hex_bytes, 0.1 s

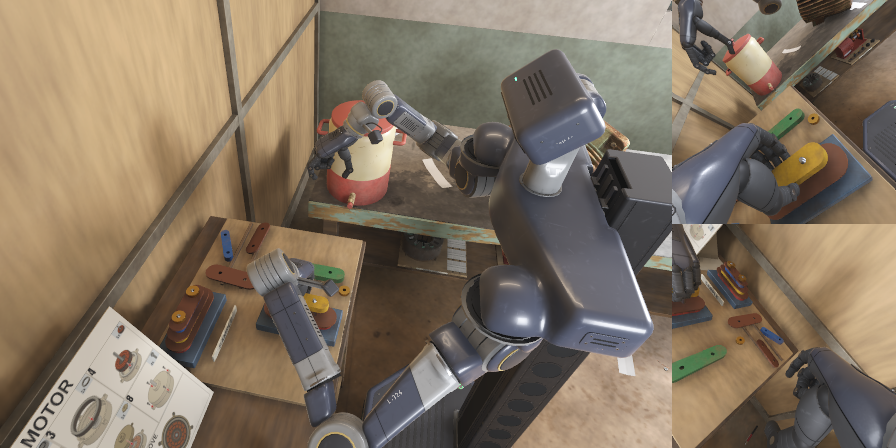R 12 697 915, 0 100 0, -99 0 -16, 42, tips 15 7 118, 15 86 119, 6 43 74, -10 40 66, -21 39 59. L -45 801 599, 0 100 -1, -27 -1 -96, 28, tips 15 -25 124, 21 -68 126, 4 -68 125, -12 -67 122, -28 -64 109. Base. Camera 912, 3 69 73, 100 -4 0

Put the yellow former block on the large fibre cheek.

8008008008008008008F780080080080080080080080080080080080080080080080180185B800800800DD7800800800800800800800800800800800800800800800800800800
